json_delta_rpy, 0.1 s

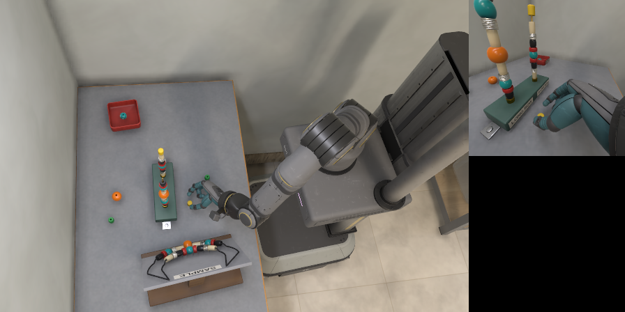R 471 45 793, 67 0 -74, 1 -100 0, 15, tips 13 20 104, 12 59 106, 6 36 62. Base. Camera 570 431 1959, -19 -38 -90, -97 22 11

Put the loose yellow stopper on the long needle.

{"arm": {"position": {"x": 0.3, "y": -0.3, "z": -3.3}}}
